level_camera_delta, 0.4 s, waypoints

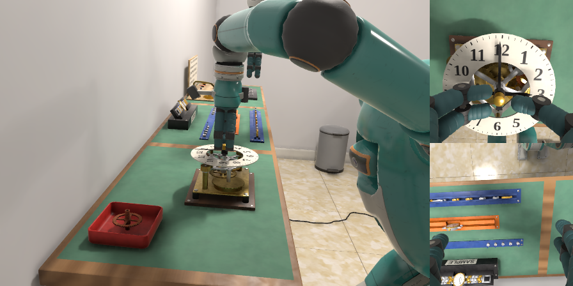R 124 143 1235, 0 100 0, -8 0 -100, 126, tips 0 -75 146, 12 74 147, -12 74 147. L 34 261 812, 0 100 1, 8 -1 100, 20, tips 0 19 129, 12 -18 130, -12 -18 130. Base. Camera 355, 1 30 96, 100 -5 0

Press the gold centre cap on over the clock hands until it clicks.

R500500499 L500500500500500500489t500496500i500507500m500507500 B500500500
